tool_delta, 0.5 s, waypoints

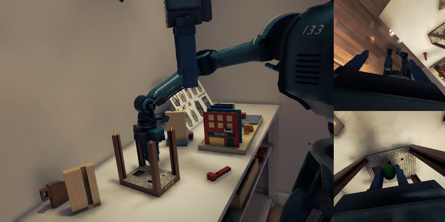R -104 452 939, 0 100 1, 81 1 -59, 32. L 24 71 449, 0 100 0, -2 0 100, 110. Base. Camera 540, -3 28 96, 99 11 0

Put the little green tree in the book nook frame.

R499499501500500500468 L500500500 B500500500
